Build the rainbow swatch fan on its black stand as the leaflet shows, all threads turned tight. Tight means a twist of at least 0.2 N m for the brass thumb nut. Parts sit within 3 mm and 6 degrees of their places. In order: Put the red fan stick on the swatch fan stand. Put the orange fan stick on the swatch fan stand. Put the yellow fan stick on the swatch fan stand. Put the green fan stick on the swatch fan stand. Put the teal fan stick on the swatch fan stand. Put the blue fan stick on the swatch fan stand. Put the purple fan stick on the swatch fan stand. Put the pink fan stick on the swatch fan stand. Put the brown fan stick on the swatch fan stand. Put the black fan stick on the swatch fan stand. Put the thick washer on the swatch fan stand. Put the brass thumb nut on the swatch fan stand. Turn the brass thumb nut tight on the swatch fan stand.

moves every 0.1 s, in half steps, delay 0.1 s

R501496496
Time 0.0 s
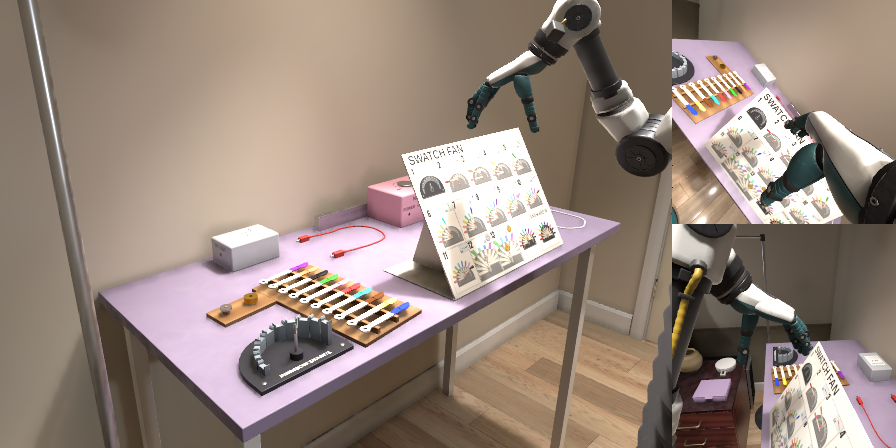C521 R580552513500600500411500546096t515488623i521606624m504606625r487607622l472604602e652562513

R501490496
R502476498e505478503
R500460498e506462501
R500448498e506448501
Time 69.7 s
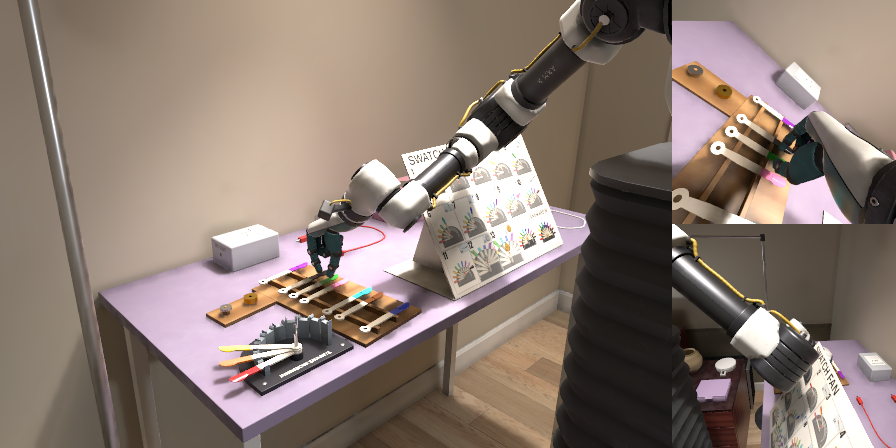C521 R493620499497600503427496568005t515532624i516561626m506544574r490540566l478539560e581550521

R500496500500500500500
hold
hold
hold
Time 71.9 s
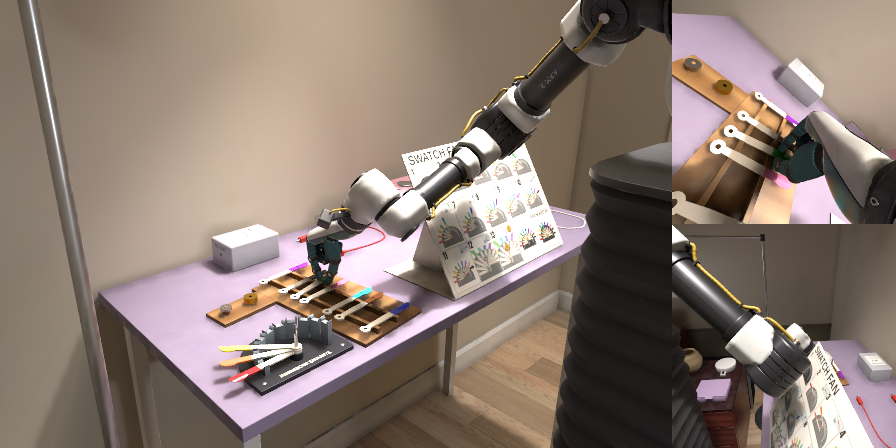C521 R492622500497600503426496567002t515534624i516557625m506544572r490540564l479539558e581552519

R446468454509452487500
R435472443510438485500
R437474436511430489500
R447478434507424494500
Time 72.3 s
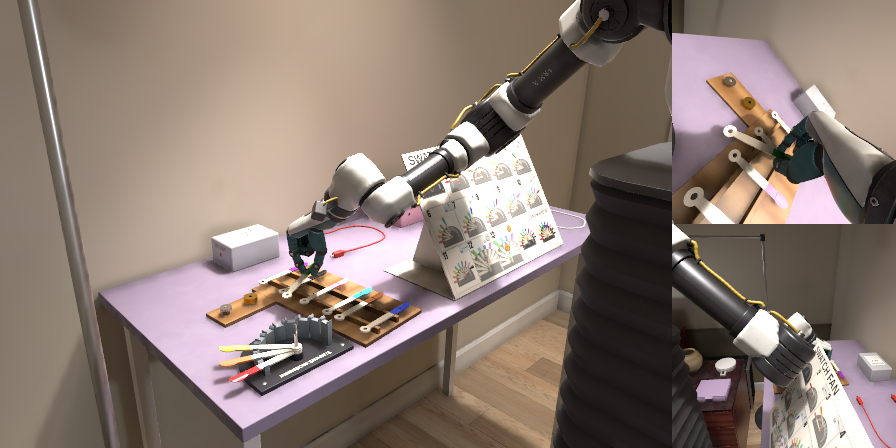C521 R482616491504600509408500539002t515534624i517558625m506544571r490540563l479540557e574554514

R461484438501422498500
R472488441498422499500
R479490444493422498500
R483494445489424497500
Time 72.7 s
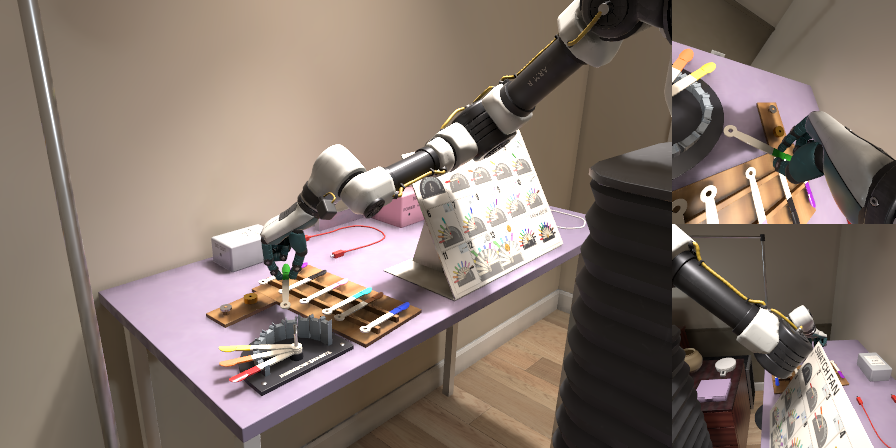C521 R474614479501599511401502488002t515534624i517558625m506544571r490540563l479540556e570552513

R483494445489424497500
R485496446489426497500
R483492445491428496500
R481490445491428496500
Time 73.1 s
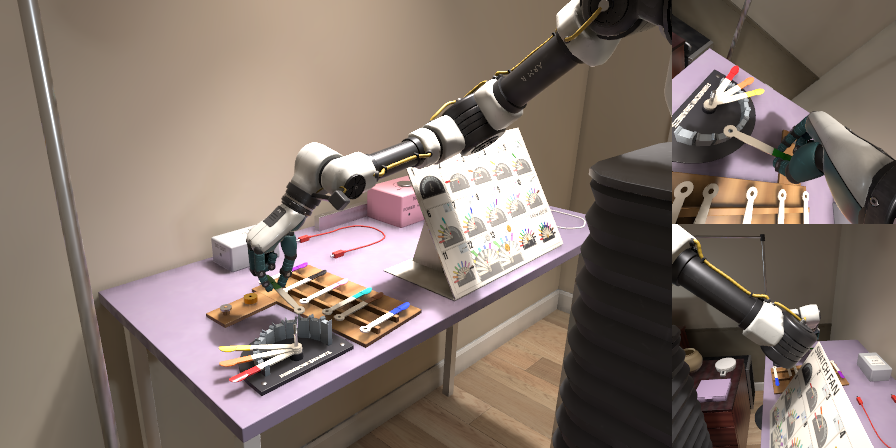C521 R471613468499600505419502441002t515534624i517558625m506544571r490540563l479540556e563551509

R480488441491428498500
R479484444492434500500
R480482449492444502500
R483482461495460503500
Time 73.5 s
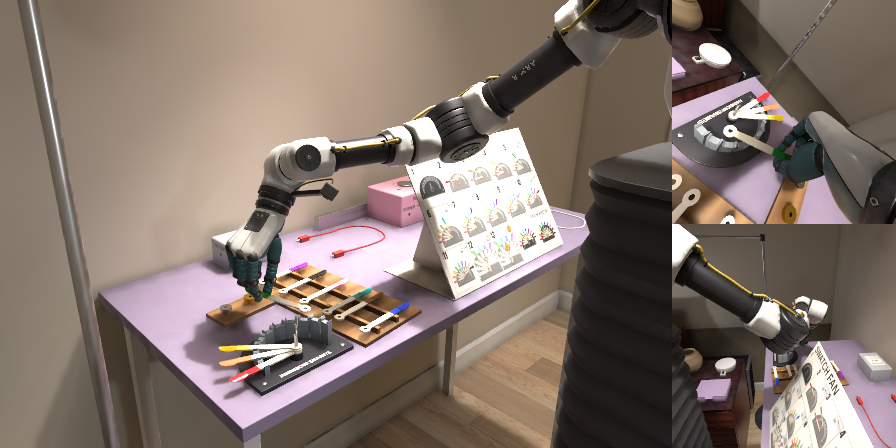C521 R466612457500600499454499411002t515534624i517558625m506544571r490540563l479540556e551551495

R491488475497474503500
R497492490
hold
hold
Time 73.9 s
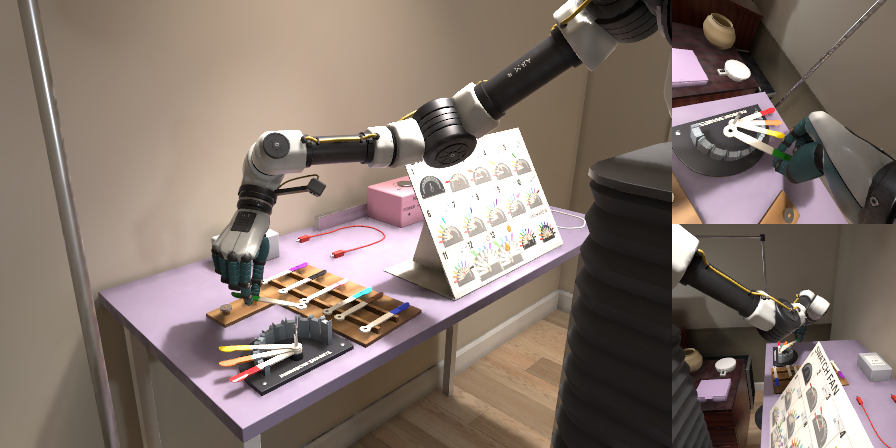C521 R464610453499600496469496405002t515534624i517558625m506544571r490540563l479540556e548551489

hold
R502496499
Rt501503500m500500499l501499500
hold
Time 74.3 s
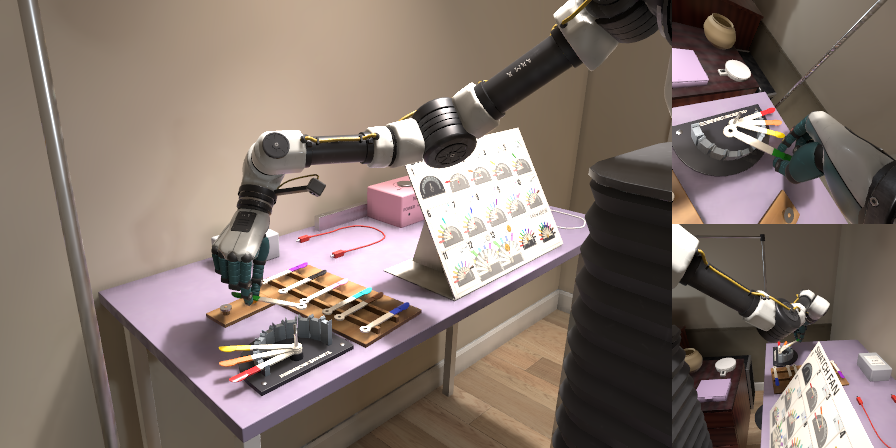C521 R464610453499600496469496405002t515534624i517558625m506544571r490540563l479540556e548551489

hold
hold
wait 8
R504494501
hold
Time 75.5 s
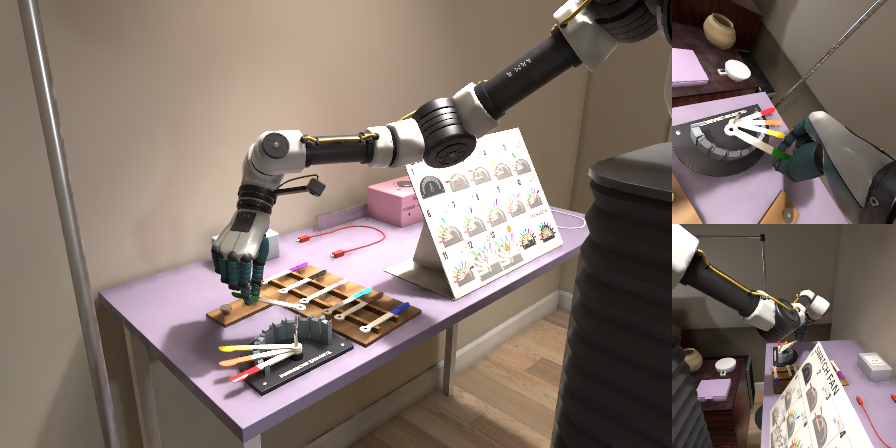C521 R464610453499600496469496405002t516534625i516558625m506544571r490540563l479539557e548551489

R504496501
hold
hold
hold
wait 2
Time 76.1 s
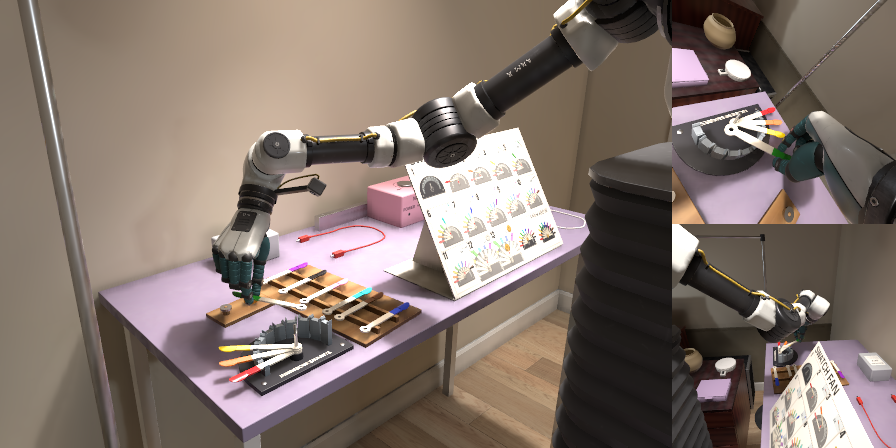C521 R464610453499600496469496405002t516534625i516558625m506544571r490540563l479539557e548551490

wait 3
R501496481500504500500
R499496465500510500500
R497496457
R498498463501506502500
R500502475
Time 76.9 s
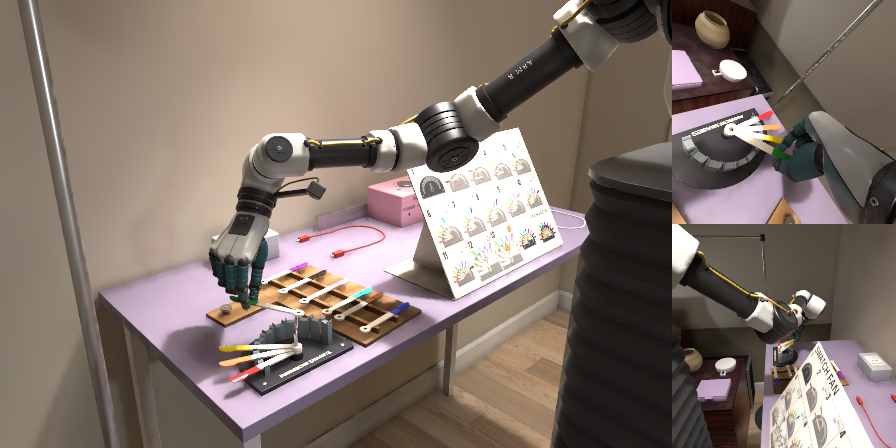C521 R463610447499600496465496407002t516534625i516558625m506544571r490540563l479539557e548553486

R501504487
R501504496500500500500
R501502498
R501500498
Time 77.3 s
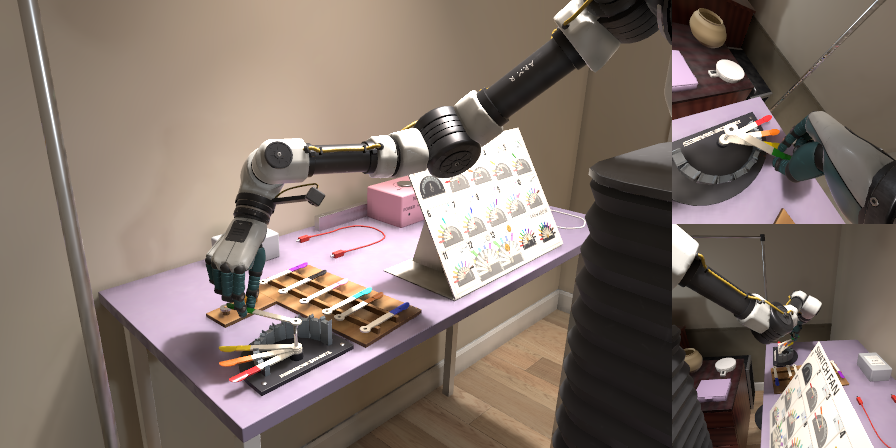C521 R463612445498600496464496407002t516534625i516558625m506544571r490540563l479539557e548554484

R501500498
R503500497
R504502499
R502500499
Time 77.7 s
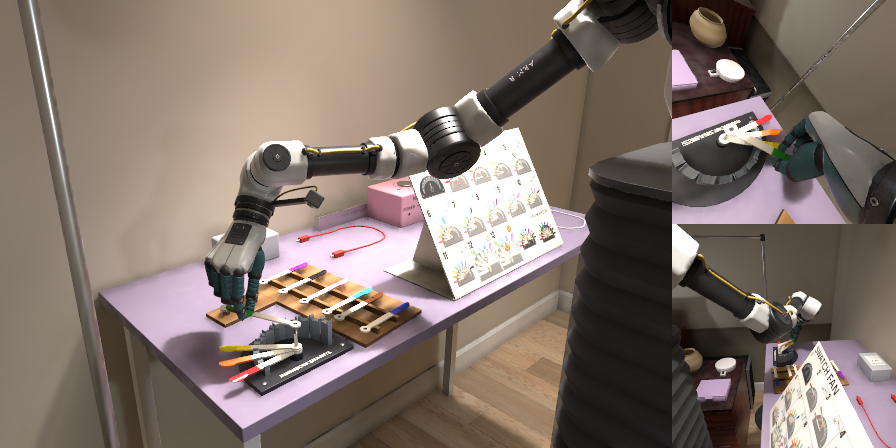C521 R463612444498600496464496407002t516534625i516558625m506544571r490540563l479539557e548554483

R502500499
R503500497
hold
R506502500
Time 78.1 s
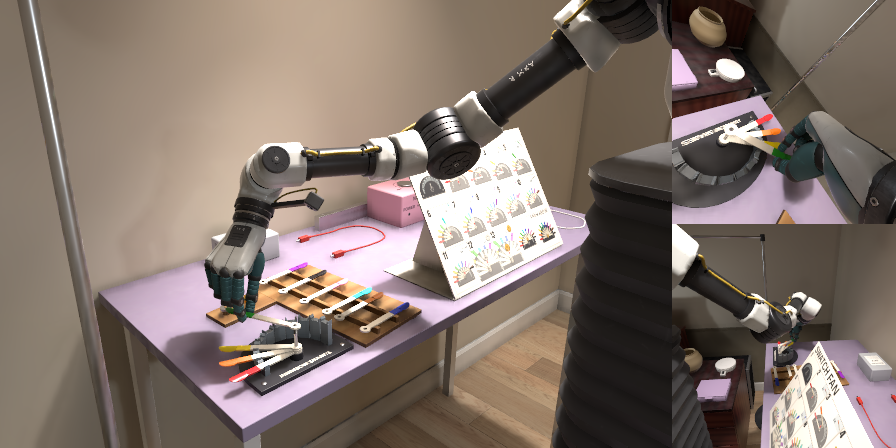C521 R463613444498600496464496407002t516534625i516558625m506544571r490540563l479539557e548554482

R505502503
R504504501
R502504499
R501502498
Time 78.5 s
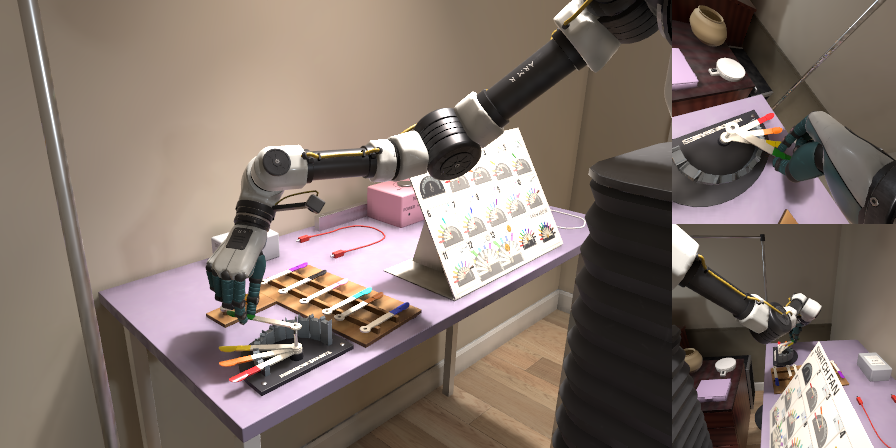C521 R463615445498600496464496407002t516534625i516558625m506544571r490540563l479539557e548554482

R502500499
hold
hold
hold
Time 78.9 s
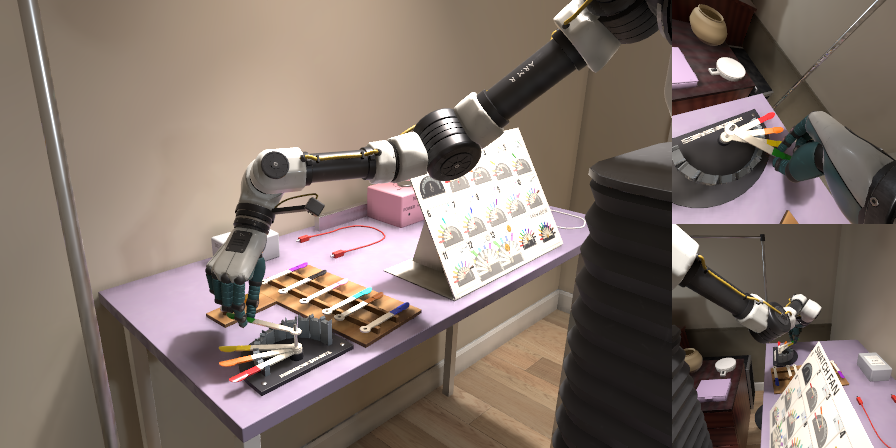C521 R463615445498600496464496407002t516534625i516558625m506544571r490540563l479539557e548554481

R504504499
R504512499
R504520499
R502522499
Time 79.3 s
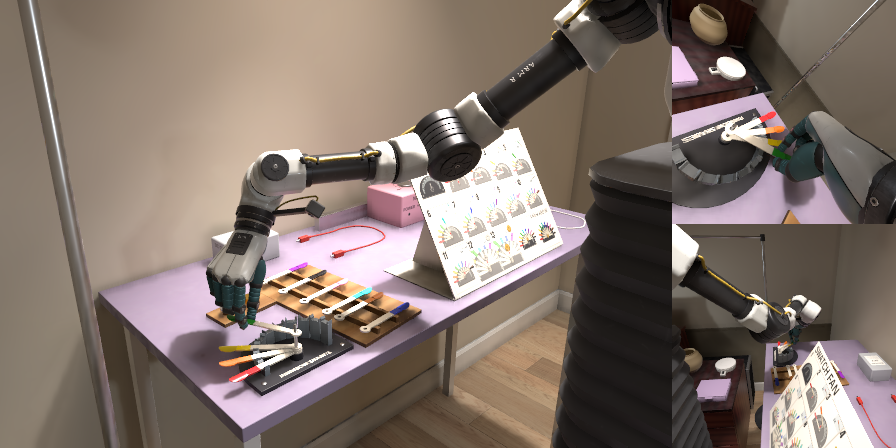C521 R463617445498600496464496407002t516534625i516558625m506544571r490540563l479539557e548554480

R501518498
R504510499
R504508501
R504510501
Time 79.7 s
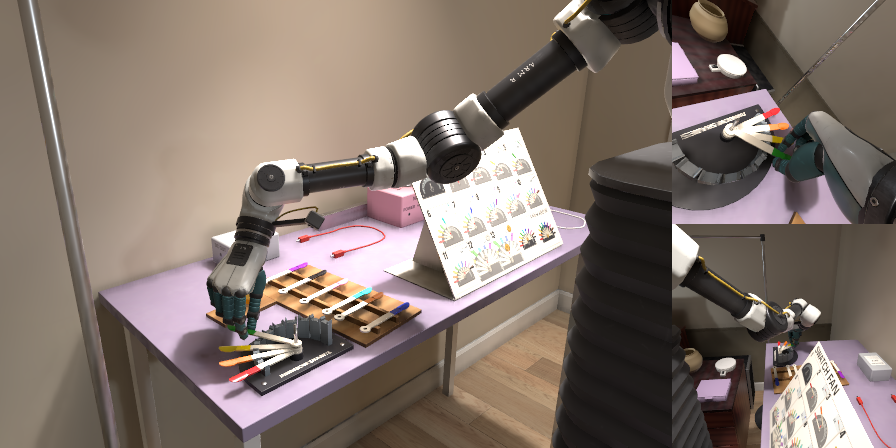C521 R463621444498600496464496407002t516534625i516558625m506544571r490540563l479539557e547555478

hold
hold
hold
hold
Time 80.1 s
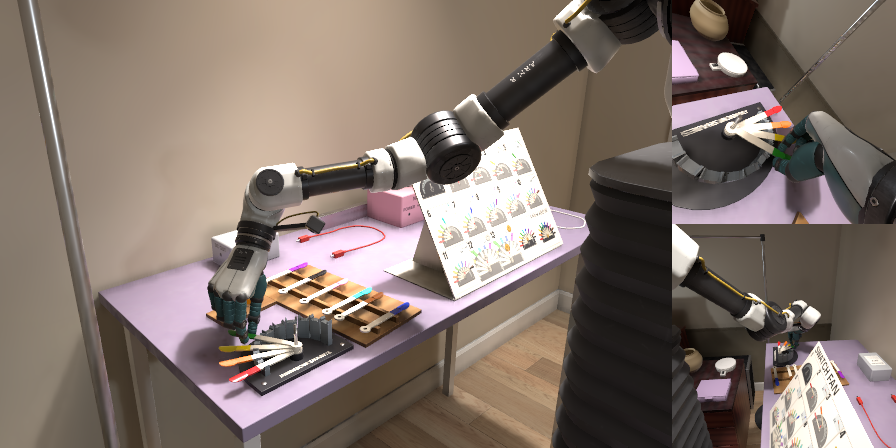C521 R463623445498600496464496407002t516534625i516558625m506544571r490540563l479539557e547554477

hold
Rt500502500
Rt500501500i500499500
Rt500499500i500501500
Rt500497500i500503500
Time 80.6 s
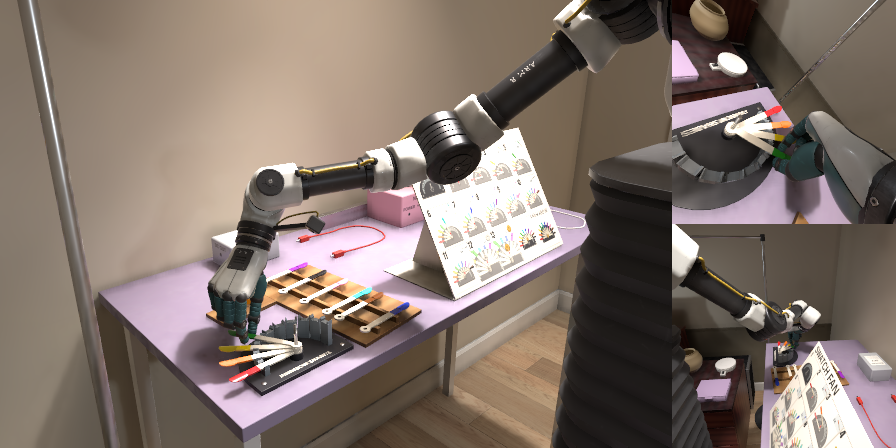C521 R463623445498600496464496407003t516534625i516559626m506544571r490540563l479539557e547554477

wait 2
Ri499501500m500500502r500500501l500500501
Ri499501500r500500502l500500502
R502492499m500500502
R504476501m500500502r500500502l500500502
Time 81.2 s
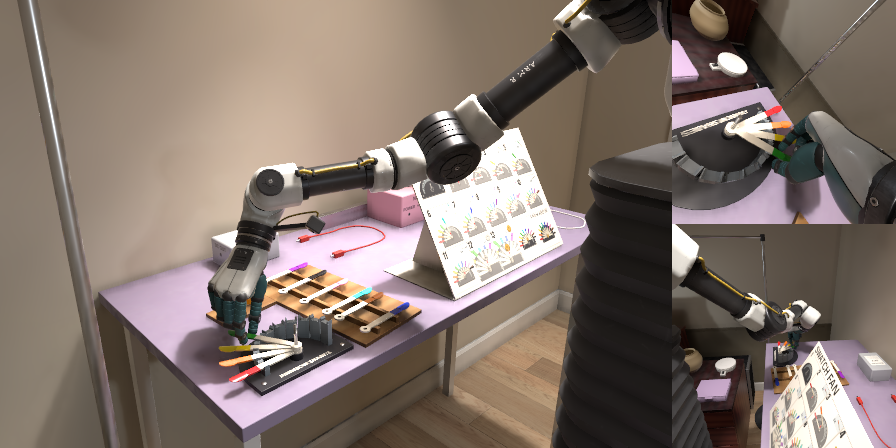C521 R463623445498600496464496407007t516531625i516562626m506544572r490540564l479539558e547554477

R507456502501504502500
R519446503501514504500r500500501
R532444502502522508500
R539444500503528510500
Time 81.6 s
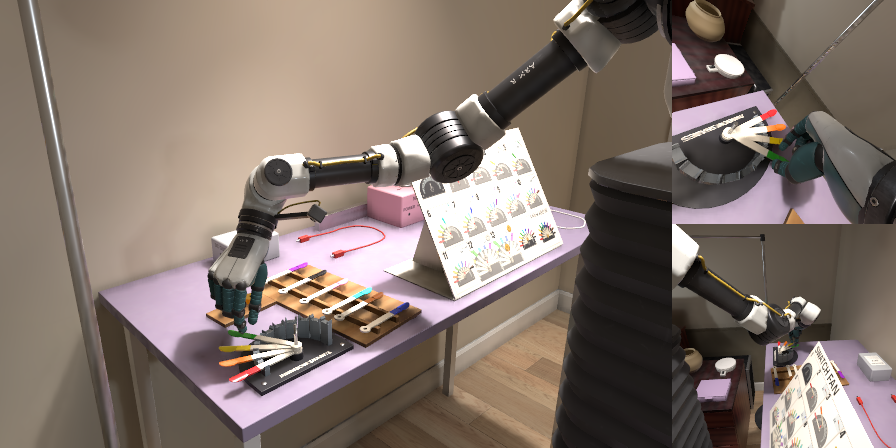C521 R465615445496600497458496409007t516531625i516562626m506544574r490540566l479539559e553557488

R548438500505538509500
R556432499505546509500
R557434505505554509500
R554448515501566504500
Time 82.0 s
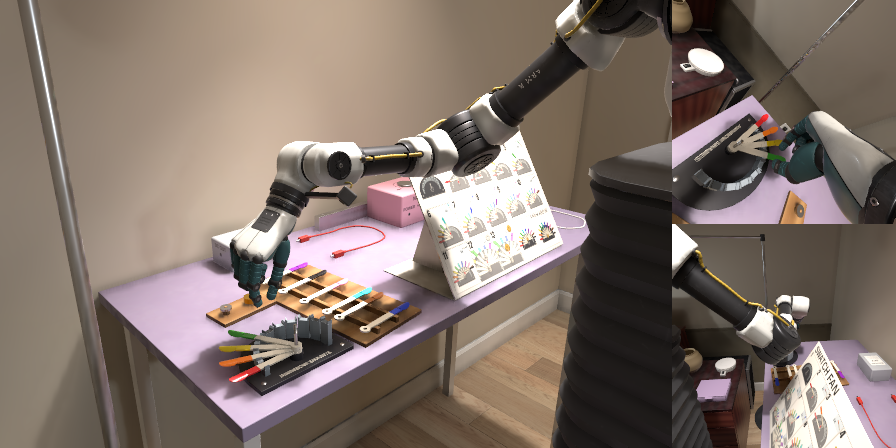C521 R474604446490599502436495423007t516531625i516562626m506544574r490540566l479539559e565556504

R550464526499574498500
R543484538496584493500
R538500550494590491500
R537516559487594491500
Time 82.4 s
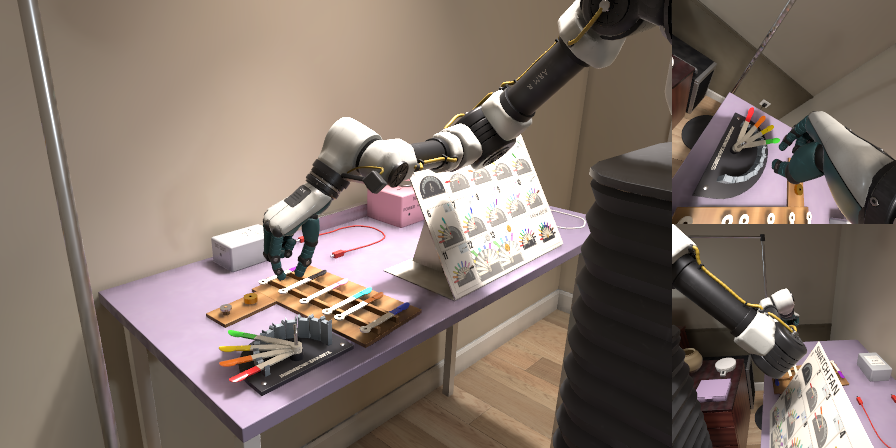C521 R482598450492600505410495457007t516531625i516562626m506544574r490540566l479539559e571557508

R536526565483596490500
R543536573484598494500
R550542580487596497500
R566552584494584500500
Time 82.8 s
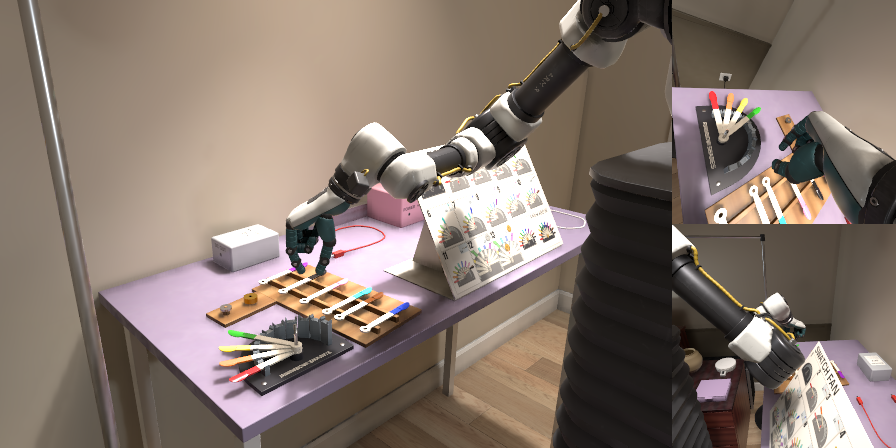C521 R491603464499600496404500527007t516531625i516562626m506544574r490540566l479539559e579558512

R577558585502568501500
R578558574511548501500
R568548560515532500500
R546540539512518499500
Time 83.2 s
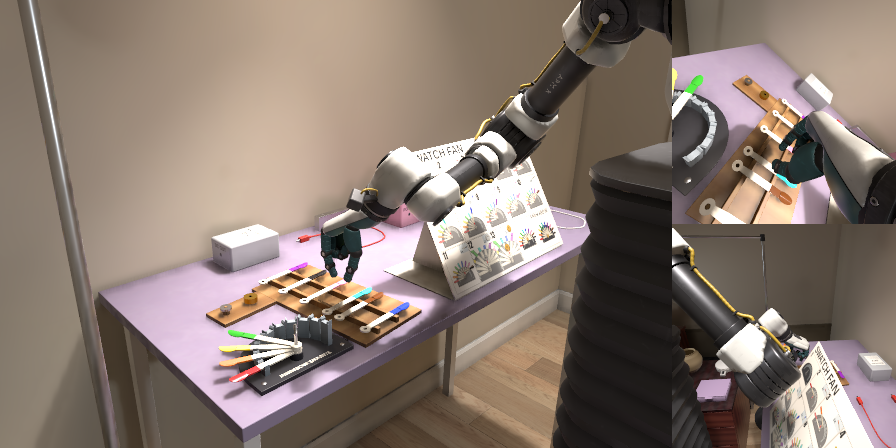C521 R505614480496600498423498564007t516531625i516562626m506544574r490540566l479539559e591559515

R524532520508508498500
R510520508
R504508499502502499500
R501500498
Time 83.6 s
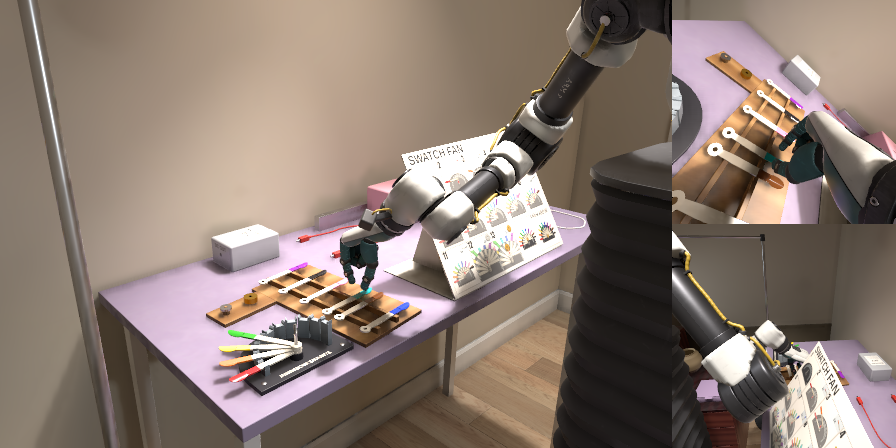C521 R510620485496600503427495568007t516531625i516562626m506544574r490540566l479539559e595561514

hold
hold
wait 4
R497498495
hold
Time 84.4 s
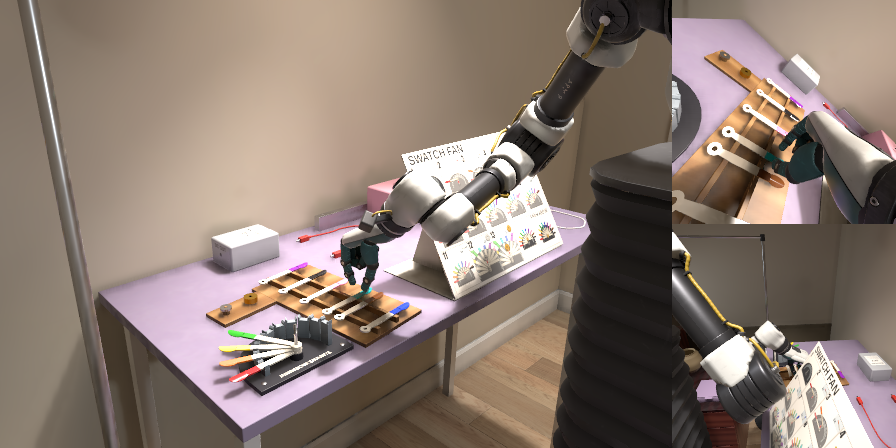C521 R510620485496600503428495569007t516531625i516562626m506544574r490540566l479539559e595562513

hold
hold
R497508497
R495518495
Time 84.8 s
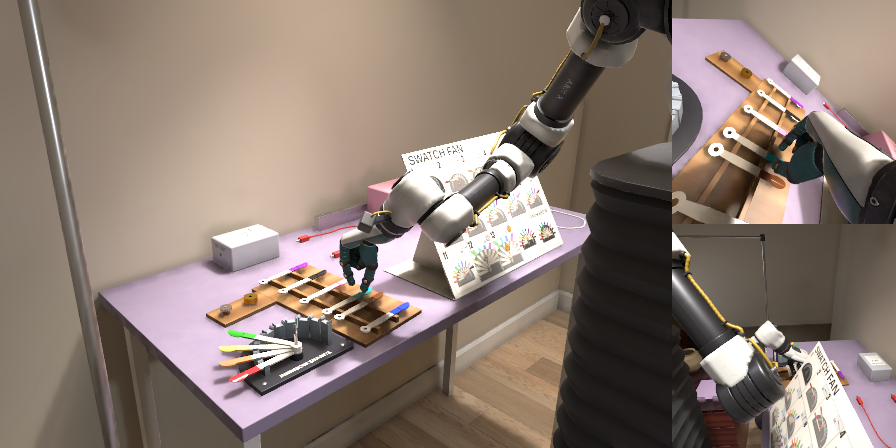C521 R509621484496600503428495569007t516531625i516562626m506544574r490540566l479539559e595562512

R497524495
R499520496
R499514496
hold
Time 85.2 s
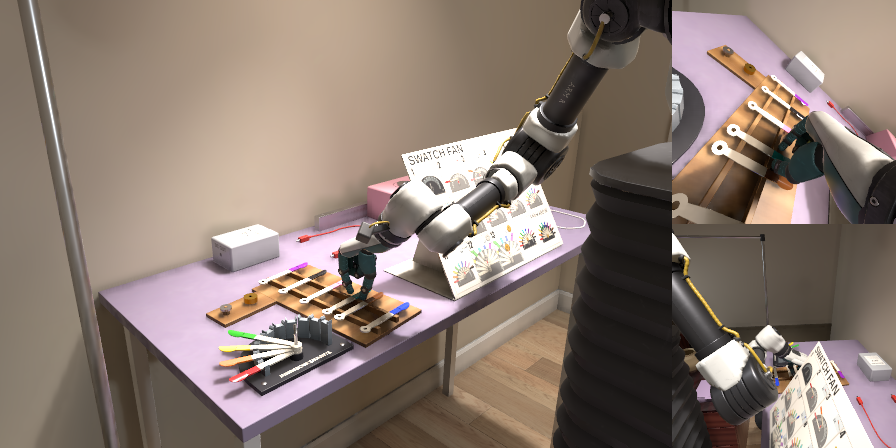C521 R509625484497600503427495569007t515531625i516562626m506544574r490540566l479539559e596565509

R501502498t500500499
hold
Rt500501499
hold
hold
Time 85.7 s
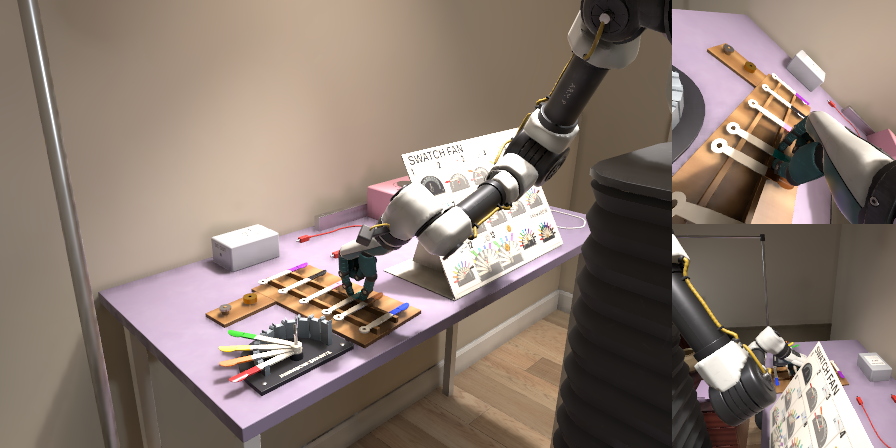C521 R509625484496600503428495569006t515532624i516562626m506544574r490540566l479539559e596565509

Rt500503501i500495500
hold
Rt500504500i500494500
Ri500496500
Rt501504499i501496499m500500499r500500499l500500499
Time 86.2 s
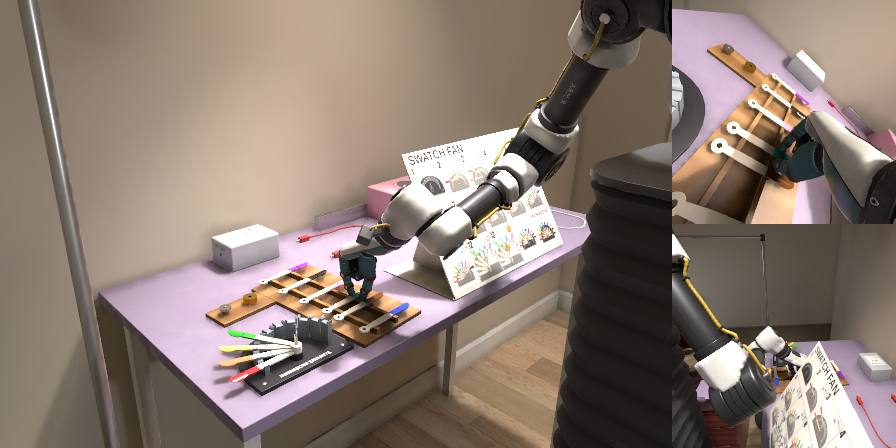C521 R509625484496600503428495569002t515534625i516558626m506544574r490540566l479539559e596565509

Rm500500498r500500498
R499486496500498500500l500501498
R499468496m500500498r500501498
R498444494502492501500
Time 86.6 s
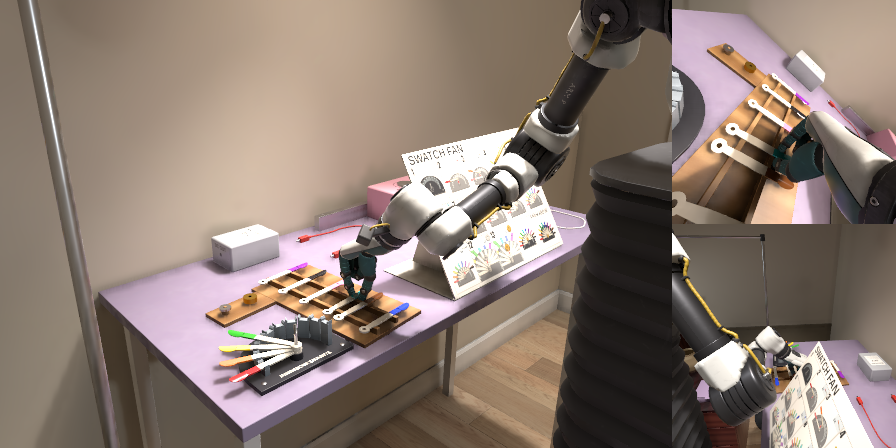C521 R509624484496600503427495568002t515534625i516558626m506544572r490540564l478539558e595564510

R500424492505482503500
R488414478507466504500
R462414460505450505500
R433434444501442502500
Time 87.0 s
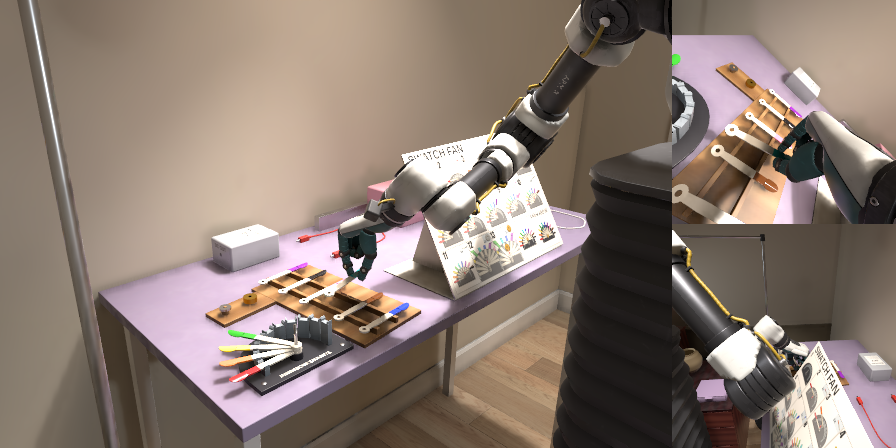C521 R507610481493600505417491556002t515534625i516558626m506544571r490541563l478540557e589553521

R406464434498442499500
R390492430495440495500
R386506431494436493500
R399512440495430495500
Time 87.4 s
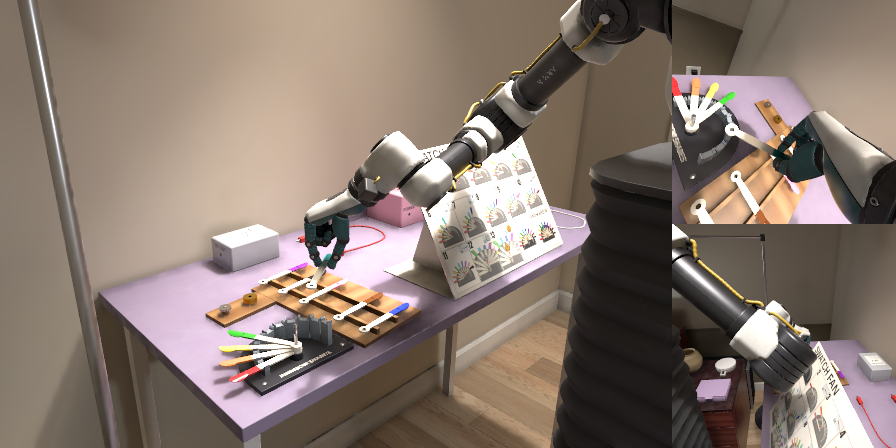C521 R489604469494600501402494518002t515534625i516558626m506544571r490541563l478540557e576554515

R420514451497428497500
R443514466499426498500
R461510477500426500500
R473510484501426502500
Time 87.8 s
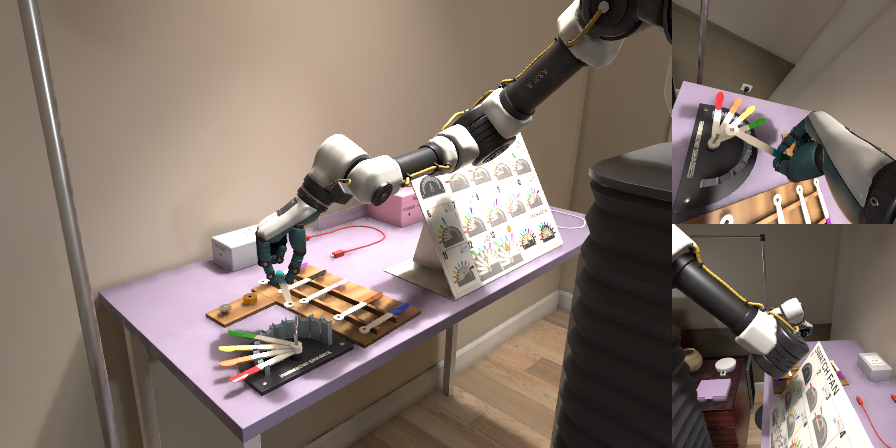C521 R474607460498600498405498469002t515534625i516558626m506544571r490541563l478540557e567554509

R485510490499428504500
R492510494499434504500
R497504497499448502500
R499502496501462502500
